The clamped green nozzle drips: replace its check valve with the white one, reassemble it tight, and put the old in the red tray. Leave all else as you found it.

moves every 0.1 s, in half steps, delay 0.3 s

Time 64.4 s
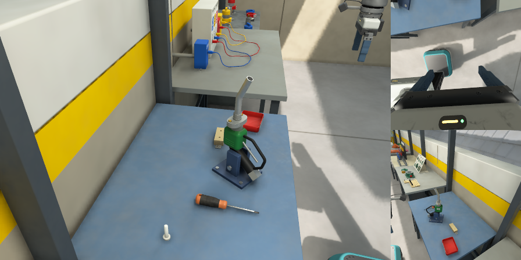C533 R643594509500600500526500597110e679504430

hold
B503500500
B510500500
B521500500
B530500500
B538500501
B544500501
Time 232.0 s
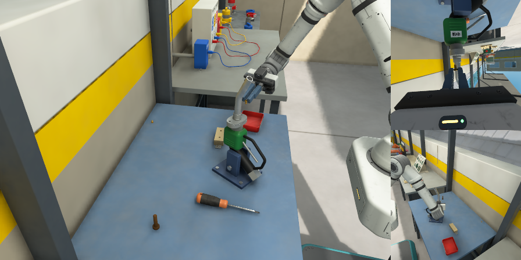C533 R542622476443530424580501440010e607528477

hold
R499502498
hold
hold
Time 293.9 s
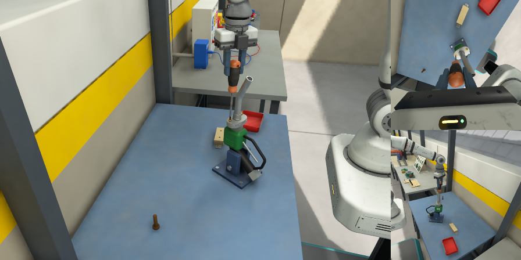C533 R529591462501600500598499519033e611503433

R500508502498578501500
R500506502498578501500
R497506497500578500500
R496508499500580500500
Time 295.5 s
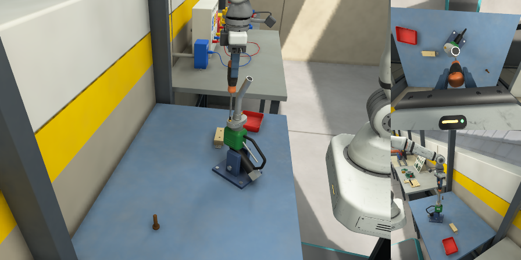C533 R529591462501600500494500400033e611503433

R502490500500452502500
R500494500500406500500
R500498502500382500500
R500500502500378500500
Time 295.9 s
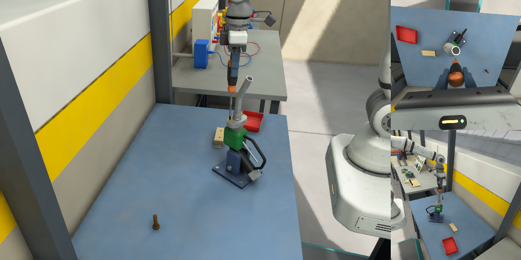C533 R529590462500600500507500400033e612503432

R501498502500378500500
R500498502500378500500
R500500502500378500500
R500500502500378500500
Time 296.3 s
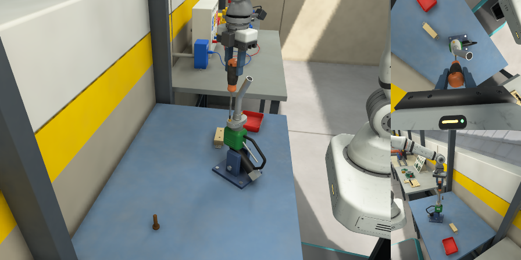C533 R529590462500600500580500440033e612503432

R500498500500376500500
R498500500500376500500
R498500501500378500500
R500500498502378500500
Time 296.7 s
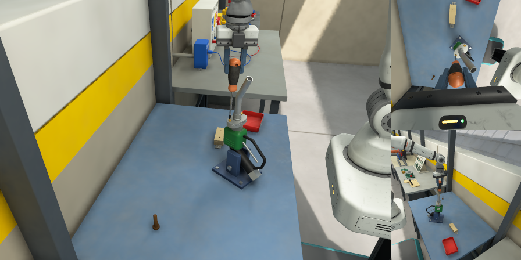C533 R529590462500600500597500524033e612503432

R500500498502378500500
R500500500500376500500
R498498500500376498500
R496498499500378498500
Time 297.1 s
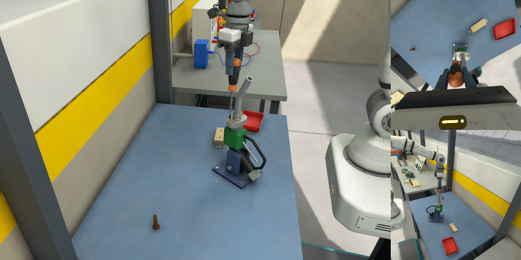C533 R528590462500600500544500590033e612503432

R500500498500378500500
R500500498500378500500
R500500498500376500500
R500498498500376500500
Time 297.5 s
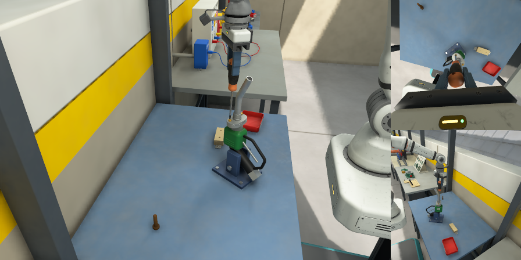C533 R528590462501600500458501591033e611503433

R500500498500378500500
R502498500500378500500
R502500500500376500500
R500500500500376500500
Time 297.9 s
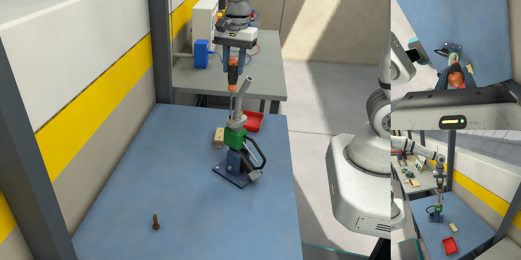C533 R528590462501600500403501526033e612503432

R500500498500378500500
R500502498500386500500
R502502500500426500500
R502500500500470500500
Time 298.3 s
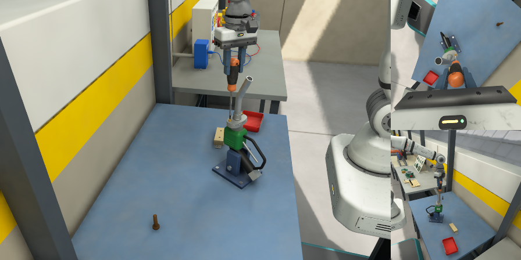C533 R528590462501600500419501442033e612503432

hold
hold
R500500500
R500506500
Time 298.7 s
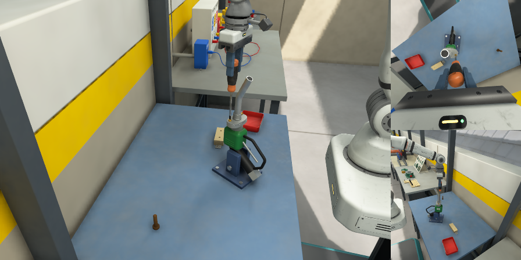C533 R528591461501600500442500418033e612503432

R500510500500502500500
R500512500500516500500
R498512500500532500500
R498510500500554500500
R498508501498570500500
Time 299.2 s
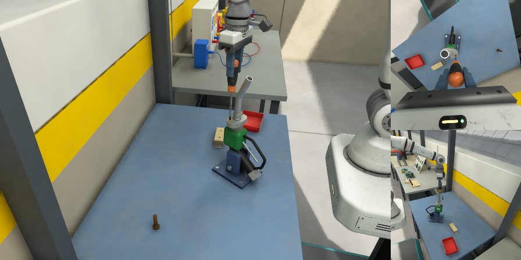C533 R528591461500600500441500419033e612503432

R502508500500576502500
R502508500500578502500
R498508500500578500500
R498508501498580500500
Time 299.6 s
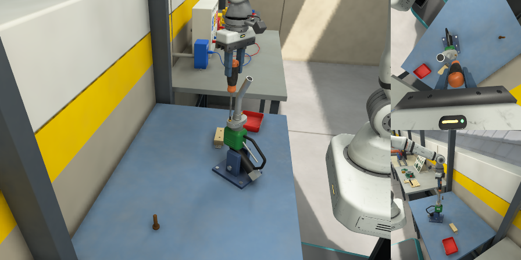C533 R528591462501600500414501449033e612503432

R498508501498580500500
R498508500500580500500
R498506500500578500500
R498506500500578500500
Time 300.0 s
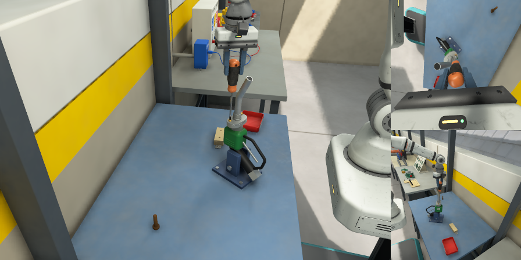C533 R528591462500600500400500502033e611503433

R502508500500580502500
R502508500500580502500
R498508501498578500500
R498508501498578500500
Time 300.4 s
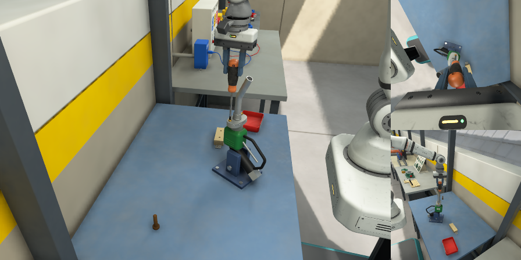C533 R528591462500600500416500554033e611503432

R498508501498580500500
R502508500500580502500
R498506500500580500500
R498508500500578500500
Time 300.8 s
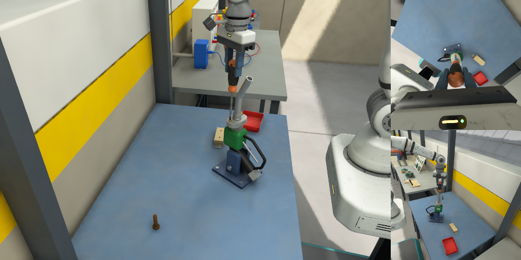C533 R528591462501600500458500591033e611503433

R498508500500578500500
R500508500500580502500
R500506500500580502500
R502504500500578502500
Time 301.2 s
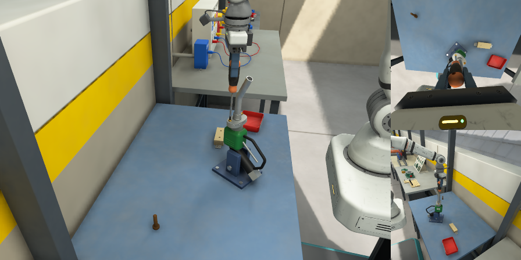C533 R528591462501600500512500599033e611504433

R502506500500578502500
R501506502498578501500
R498506501498580500500
R499508498500580500500
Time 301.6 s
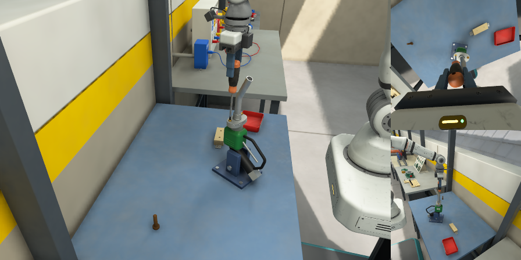C533 R528592462500600501563499578033e612503432

R498508500500578500500
R502508500500578502500
R501508502498580501500
R498508500500580500500
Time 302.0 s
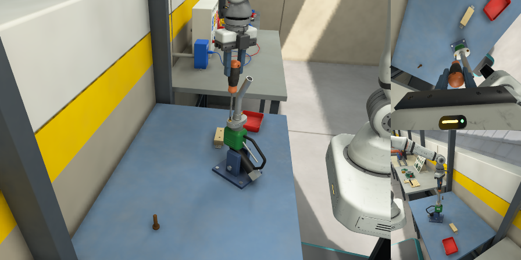C533 R528592462501600501595499532033e611503433

R499508498500578500500
R498508500500578500500
R500508500500580502500
R500506500500580502500
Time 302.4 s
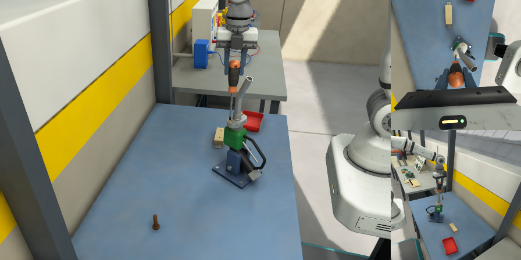C533 R529592462501600500597499477033e611503433

R502506499500578502500
R498506500500578500500
R498508500500580500500
R498508500500580500500
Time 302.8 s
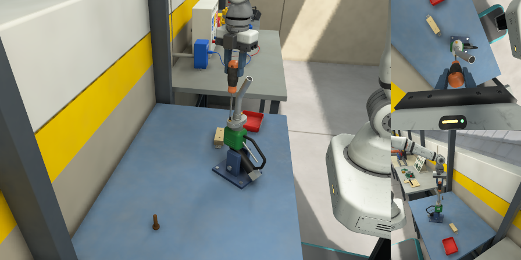C533 R529592462500600500570500429033e612503432

R500506500500578502500
R500506500500574502500
R498506500500548500500
hold
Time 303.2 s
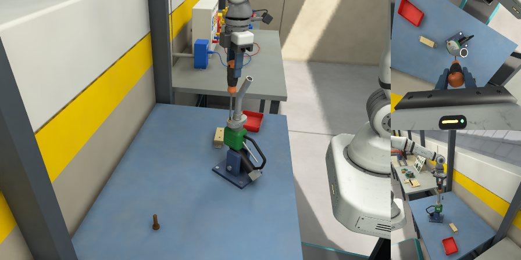C533 R529592462500600500522500402033e612503432

R498506500500504500500
hold
hold
R500498500
